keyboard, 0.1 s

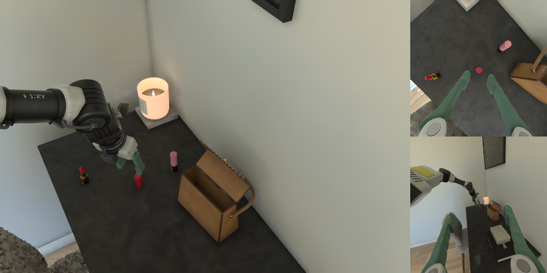R 103 515 -24, -34 7 94, 94 -4 34, 124. L -195 838 698, 11 95 30, 93 1 -36, 44. Camera 959, 1 72 70, 100 -2 0

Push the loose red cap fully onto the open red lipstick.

L> f4 w1
